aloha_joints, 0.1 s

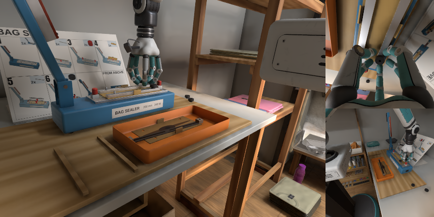R joints -8 43 93 0 44 40, 634 85 113, 0 0 -100, 86 -52 0, 35, tips 0 -26 147, 24 -8 146, 15 20 146, -15 21 147, -24 -8 146. Torso joints 785. Base. Camera 33 494 264, 72 -61 -33, -63 -78 6
[-0.147, 0.758, 1.622, -0.003, 0.761, 0.695, 0.22, 0.000, -0.026, 0.147, 0.024, -0.008, 0.146, 0.015, 0.020, 0.146, -0.015, 0.021, 0.147, -0.024, -0.008, 0.146, 0.785, 0.000, 0.000, 0.000]

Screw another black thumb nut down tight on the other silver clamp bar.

[-0.147, 0.759, 1.620, -0.005, 0.762, 0.225, 0.22, 0.000, -0.026, 0.147, 0.025, -0.008, 0.146, 0.015, 0.021, 0.146, -0.015, 0.020, 0.147, -0.024, -0.008, 0.147, 0.785, 0.000, 0.000, 0.000]
